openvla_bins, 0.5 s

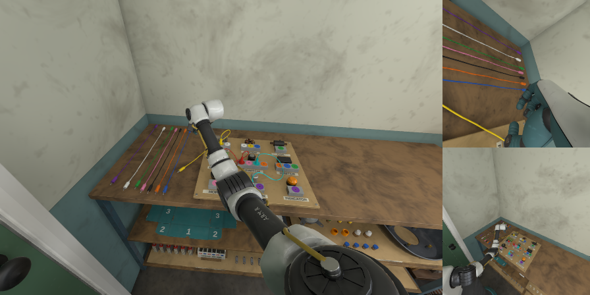R -107 -54 819, 7 65 76, -75 -47 47, 13, tips 17 26 106, 18 65 107, 7 44 74, -10 41 66, -22 39 59. Base. Head -41 34. Camera 561, 4 -80 -60

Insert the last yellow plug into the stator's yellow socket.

94 177 120 71 94 151 34 128 125 129 127 134 129 128 128 129 128 128 129 128 128 130 128 128 128 128 128
